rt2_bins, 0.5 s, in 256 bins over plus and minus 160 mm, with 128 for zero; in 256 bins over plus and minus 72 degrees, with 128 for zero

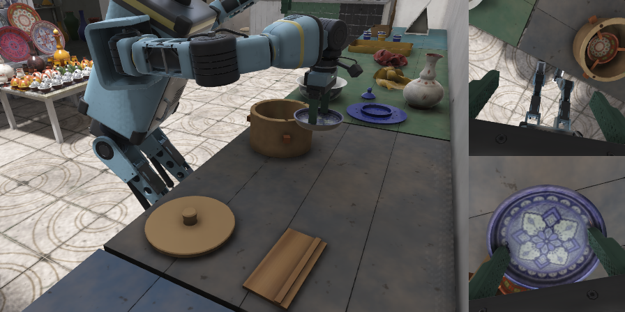R 579 -209 167, 0 -1 -100, -27 -96 1, 95. L 442 130 402, 0 0 -100, 0 -100 0, 110. Base. Camera 564 -1104 514, -21 85 -48, 97 23 -1

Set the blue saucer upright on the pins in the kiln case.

0 70 196 131 129 128 128 28 128 128 128 128 128 128 0 128 128 128
